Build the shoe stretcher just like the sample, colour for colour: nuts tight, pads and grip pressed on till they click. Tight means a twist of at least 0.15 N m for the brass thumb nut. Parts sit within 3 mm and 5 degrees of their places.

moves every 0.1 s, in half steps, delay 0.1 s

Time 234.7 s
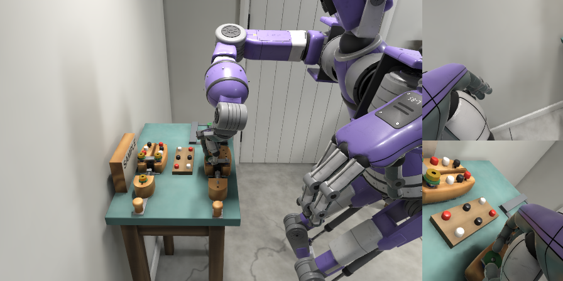C531 R497627434500600500462500592009t517530607i518563608m506545565r490542558e512551478 L542558317501600500598499518096t515512623i521394624m504394625r487393622e624555308

hold
R500500500
R500498500
R499490498
R497484499
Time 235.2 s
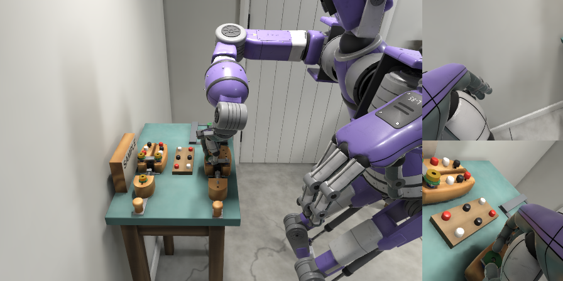C531 R497626434500600500462500592009t517530607i518563608m506545565r490542558e512550478 L542558317501600500598499518096t515512623i521394624m504394625r487393622e624555308

R500488500
hold
hold
hold
R500504500
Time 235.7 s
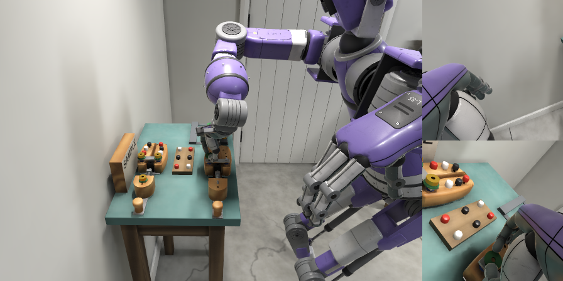C531 R497625434500600500462500592009t517530607i518563608m506545565r490542558e512549478 L542558317501600500598499518096t515512623i521394624m504394625r487393622e624555308

R502506499
R502508499
R502508499
R500510500
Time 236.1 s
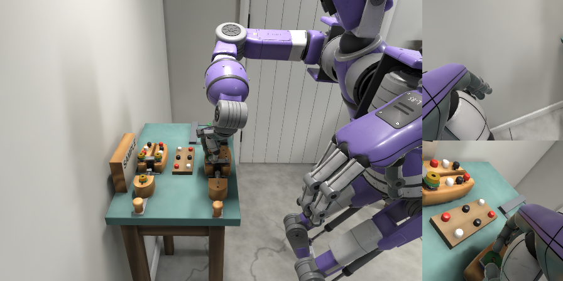C531 R497626434500600500462500592009t517530607i518563608m506545565r490542558e512550478 L542558317501600500598499518096t515512623i521394624m504394625r487393622e624555308

R500510500
R500500500
hold
hold
